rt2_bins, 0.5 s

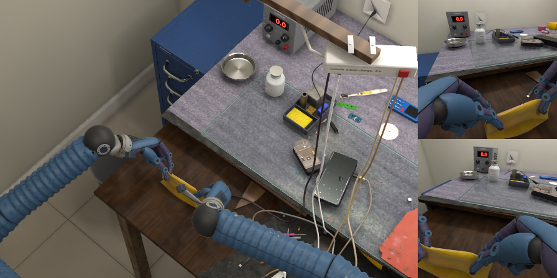R 609 326 46, 2 61 -79, 99 -12 -6, 0, tips 16 25 145, 15 43 143, 6 37 68, -9 36 57. L 596 441 51, 1 -64 -77, -99 -9 6, 0, tips 17 -33 145, 16 -51 141, 7 -37 67, -9 -35 58. Camera -44 -324 1731, 40 37 -84, 65 -76 -2

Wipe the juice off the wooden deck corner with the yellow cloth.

0 136 129 115 121 146 133 255 128 128 128 128 128 128 128 128 128 128 128 128 137 128 112 126 144 132 255 128 128 128 128 128 128 128 128 128 128 128 128
